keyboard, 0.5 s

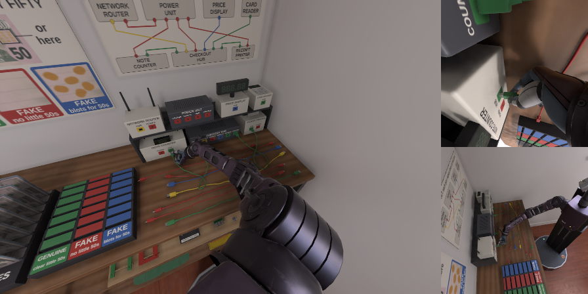R -255 583 533, -95 2 31, 0 100 -6, 0, tips 9 33 104, 13 49 106, 6 38 53, -9 36 47, -18 35 43. Base. Head -52 45. Camera 622, 0 71 71, 100 0 0

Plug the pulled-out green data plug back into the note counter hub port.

> d2 f1 s4
